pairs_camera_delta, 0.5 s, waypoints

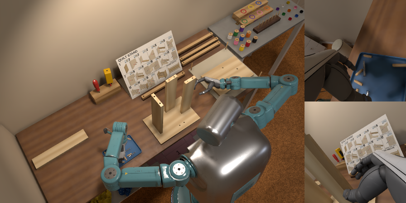R 271 -68 1647, -79 61 -4, -57 -71 42, 38, tips 15 20 124, 21 73 125, 4 73 126. L -179 302 1596, 0 32 95, -3 -95 32, 49, tips 15 -3 125, 15 -90 126, 6 -44 74. Base. Camera 2397, -2 -51 -86

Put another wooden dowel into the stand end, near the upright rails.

R: position x=+0 y=+1 z=+1 rotation rx=-0.5 ry=+0.2 rz=+0.4 grip=+1 thumb thumb_x=-1 thumb_y=+0 thumb_z=+0 index index_x=+0 index_y=+0 index_z=+0 middle middle_x=+0 middle_y=-1 middle_z=+0 | L: position x=+0 y=+6 z=+13 rotation rx=+0.0 ry=+0.1 rz=-0.1 grip=-1 thumb thumb_x=+0 thumb_y=+0 thumb_z=+0 index index_x=+0 index_y=+0 index_z=+0 middle middle_x=-1 middle_y=+0 middle_z=+0 | base forward=+0 left=+0 turn_left=+0.0
